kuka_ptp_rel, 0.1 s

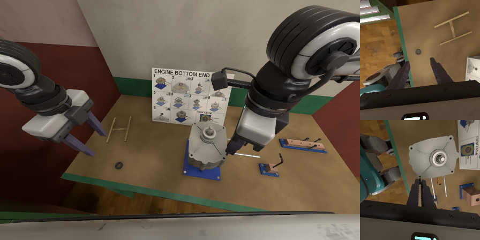R joints 106 46 -86 134 -71 93 -150, 296 -151 239, 0 0 -100, 85 -52 0, 7. L joints 114 67 -107 129 100 -88 -40, 345 270 196, 0 0 -100, 98 -17 0, 62. Torso joints 386. Base. Camera 146 -2 550, 63 -1 -77, -2 -100 0

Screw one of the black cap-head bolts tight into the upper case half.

R: PTP_REL {A1 -0.94, A2 0.17, A3 -0.66, A4 0.49, A5 -1.39, A6 -0.56, A7 0.13}
R: GRIP(0.4)
